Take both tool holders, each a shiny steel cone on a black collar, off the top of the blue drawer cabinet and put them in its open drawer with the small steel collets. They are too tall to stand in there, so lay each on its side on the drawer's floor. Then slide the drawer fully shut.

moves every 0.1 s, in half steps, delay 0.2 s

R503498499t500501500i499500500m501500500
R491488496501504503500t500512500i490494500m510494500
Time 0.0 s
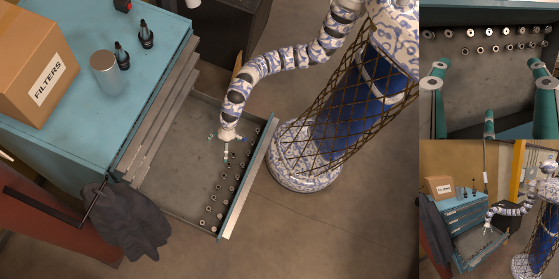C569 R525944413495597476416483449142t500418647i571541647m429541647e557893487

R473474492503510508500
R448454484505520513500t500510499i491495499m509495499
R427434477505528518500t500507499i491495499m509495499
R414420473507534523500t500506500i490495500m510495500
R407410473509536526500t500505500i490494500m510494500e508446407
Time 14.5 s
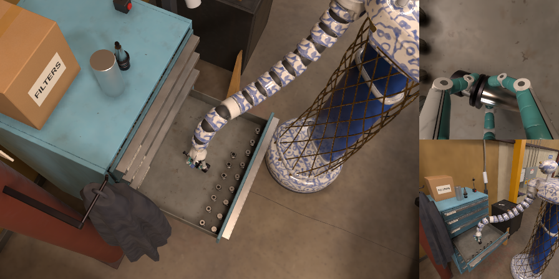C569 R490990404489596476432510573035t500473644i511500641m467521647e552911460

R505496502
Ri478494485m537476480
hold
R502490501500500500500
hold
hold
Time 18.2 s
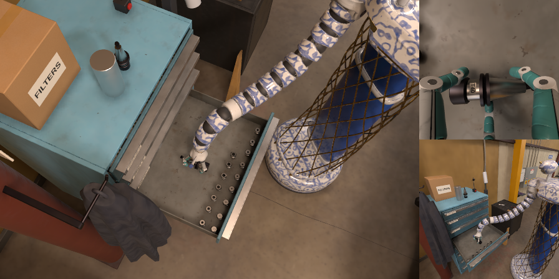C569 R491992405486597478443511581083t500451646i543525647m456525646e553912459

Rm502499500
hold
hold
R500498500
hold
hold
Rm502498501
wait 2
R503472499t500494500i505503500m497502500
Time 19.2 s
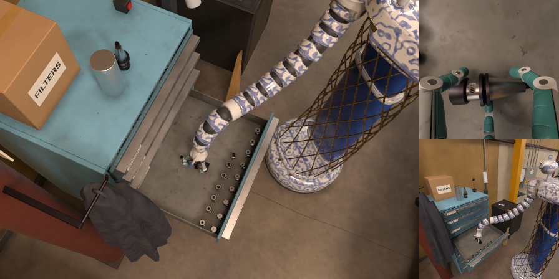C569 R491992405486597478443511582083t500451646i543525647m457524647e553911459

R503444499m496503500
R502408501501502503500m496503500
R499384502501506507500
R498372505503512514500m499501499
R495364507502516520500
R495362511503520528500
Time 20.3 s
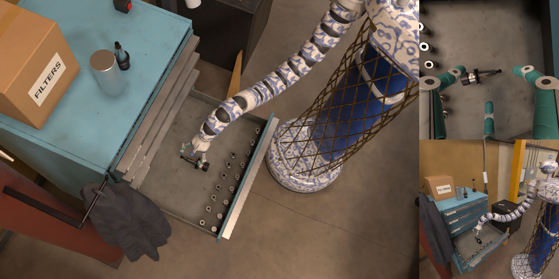C569 R488953407465592483455500589094t500445646i548527647m452527646e561906461

R493354512504528537500e525458474
R492356514506528537500e522454470
R492356514504528537500
R491354516504528537500
R489354519502526536500
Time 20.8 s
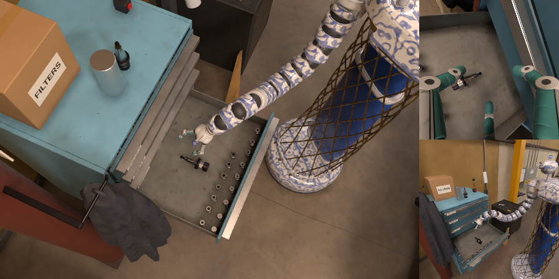C569 R485922411439579494476488596094t500445646i548527647m452528646e568898456

R490356522502524536500
R491356526501524533500
R494358530501522533500
R494358534500520530500
R493360536500520530500e498446490
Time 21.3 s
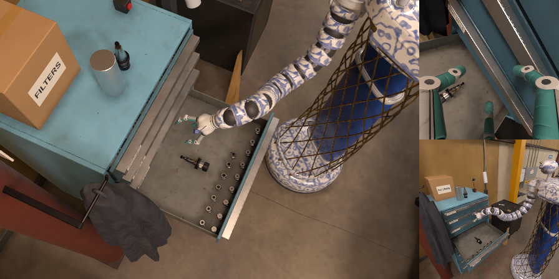C569 R482895415423564505494485599094t500445646i548527647m452528646e570890451

R493360541499518528500
R492362542497516527500
R492364549495514526500
R488366552495514526500
R482370556495514526500
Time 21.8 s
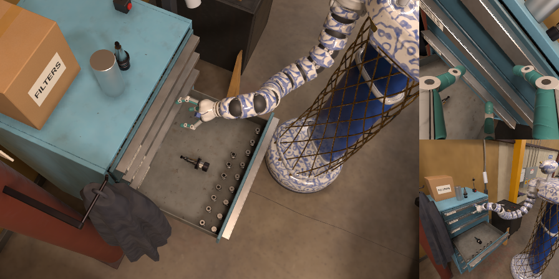C569 R480867423414548515509486599094t500445646i548527647m452528646e570879449

R474374560497512527500
R461380568497512527500
R451388572498510525500
R438398578496510524500e458456536
R430410581497510523500e456460542
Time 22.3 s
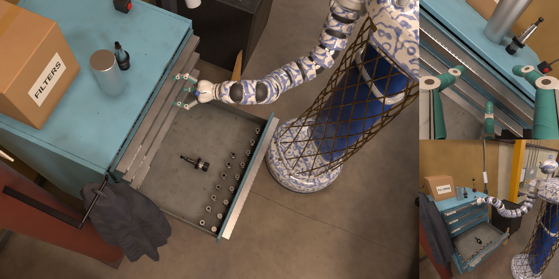C569 R474839436408532522521493598094t500445646i548527647m452528646e565867452

R427424577497508523500
R430436570498506521500
R442456558499504517500
R456470542
R474484524
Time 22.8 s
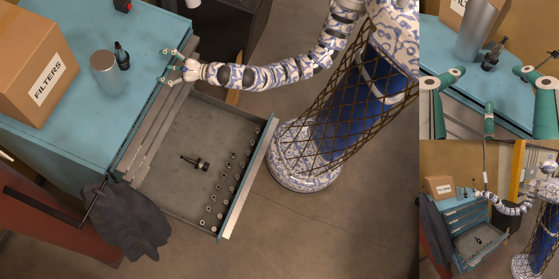C569 R460824450406521527527498596094t500445646i548527647m452528646e558861458

hold
hold
R503496499499500502500
hold
R504498500
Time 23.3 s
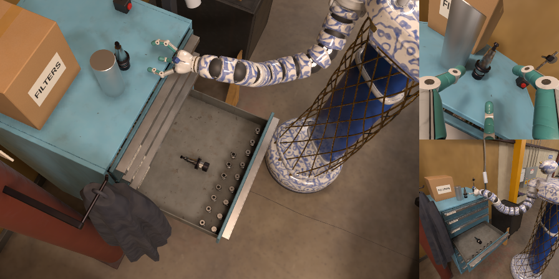C569 R454820455405516528528500596094t500445646i548527647m452528646e554859461

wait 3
R505498498
hold
hold
R484504506501500503500
R461512514502500505500
R431524524501500507500
R411532529503500508500
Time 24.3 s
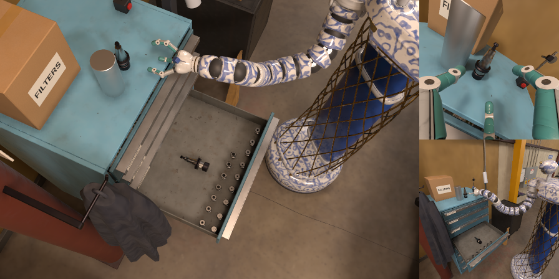C569 R453820456405515528528500596094t500445646i548527647m452528646e553860462

R403534532503498508500
R408530530503498508500
R421524527
R434514521
R441512520
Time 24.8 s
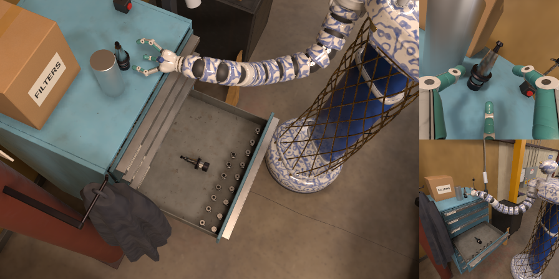C569 R436826461405511529529500596094t500445646i548527647m452528646e548862463

R446510518501498503500e481480498
R454510515
R465506511
R479500508
hold
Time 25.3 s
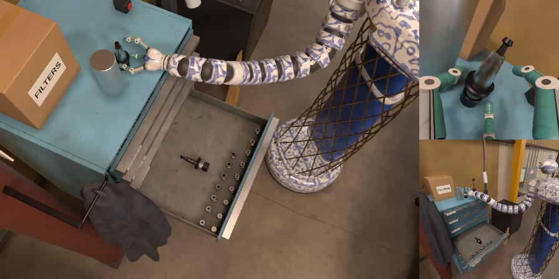C569 R423829465405509529529499596094t500445646i548527647m452528646e544859463

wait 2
R503498499
hold
Rt500505500i496497500m505497500
R505498498
Rt500505500i496498500m505497500
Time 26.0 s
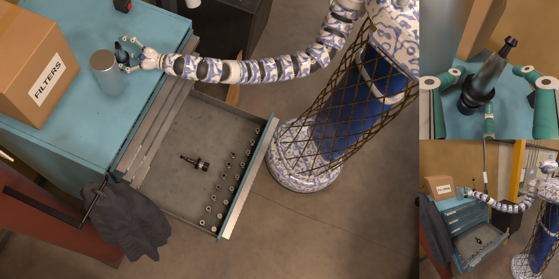C569 R420829466404509528528500596094t500445646i548527647m452528646e542858463

Rt500505500i495498500m505497500
R505498498t500505500i495498500m504497500
Rt500505500i496498500m504497500
Rt500505500i496497500m504498500
Rt500505500i496497500m504498500
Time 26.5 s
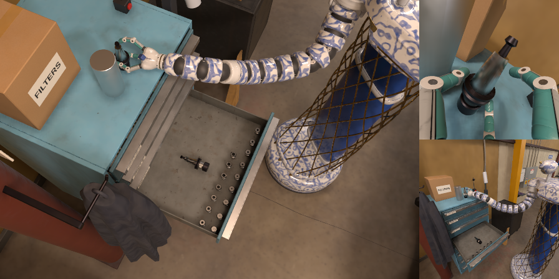C569 R420829466404509528528500596079t500453646i541524647m459523646e542858463

Rt500505500i496497500m504498500
Rt500505500i496498500m504498500
Rt500505500i496498500m504498500
Rt500502500i495498500m504498500
Rt500499500i496498500m504498500
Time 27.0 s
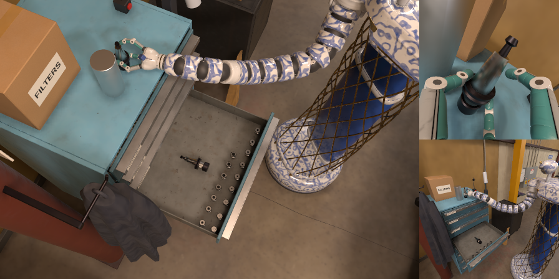C569 R420830465404509528528500596064t500460647i535520647m465520646e542858463

Rt500499500i496497500m504498500
Ri496497500m504498500
Ri496497500m501500500
Ri495498500m499500500
Ri495498500
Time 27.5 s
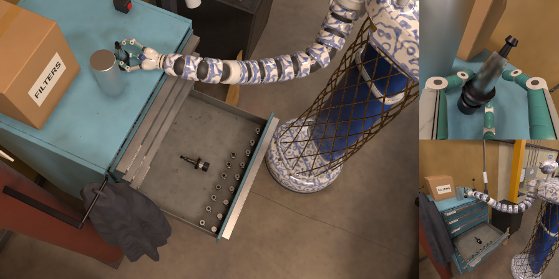C569 R420830466404509528528500596057t500460647i530517647m469518646e542858463

Ri495498500
Ri496497500
Ri496497500
Ri496497500
Rt500501500i499499500m501500500
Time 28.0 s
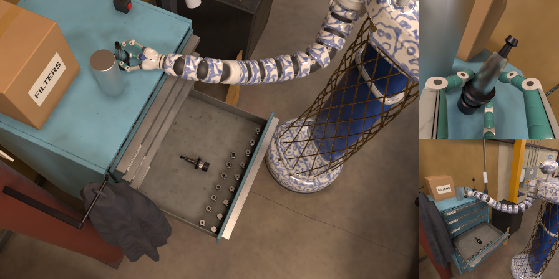C569 R420830466404509528528500596052t500460647i523513647m468518647e542858463

Rt500512497i488493494m514493496
Rt500523493i476486486m527485489
Rt500530488i469481477m534481481
Rt500529489i475480481m532482482
Ri483479485
Ri487479488m530483484
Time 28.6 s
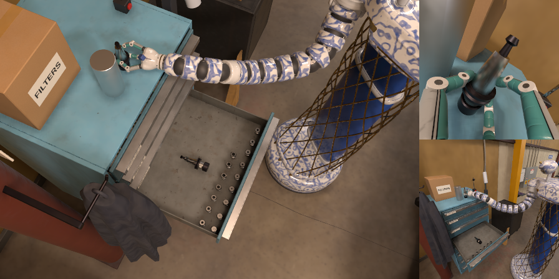C569 R420830465404509528528500596040t500462646i509513642m473515645e542858463

Ri488478488
hold
Ri488477487m529483484
R507490499
R514470497i488476487m528483484
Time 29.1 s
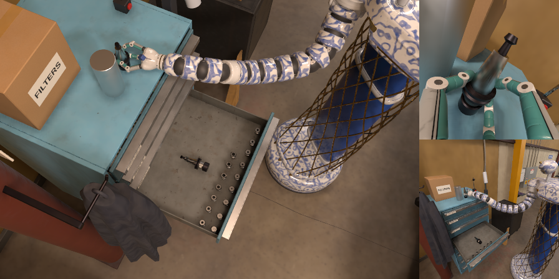C569 R420830465404509528528500596040t500462646i510512643m474514645e542858463

R526446491
R546428479500500500500i490476488
R572424460498500499500
R597434438495498496500
R618450420493498495500i490476488m525482485
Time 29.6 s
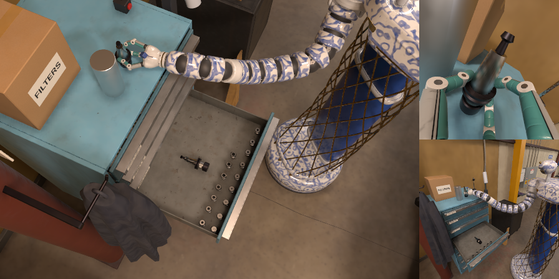C569 R424823464404510528528500596039t500461646i511511643m475515645e543855462

R629466410493498495500i479484483m528483484
R634476403492500494500
R637490405491500492500
R638506410489500491500
R635534421488500488500
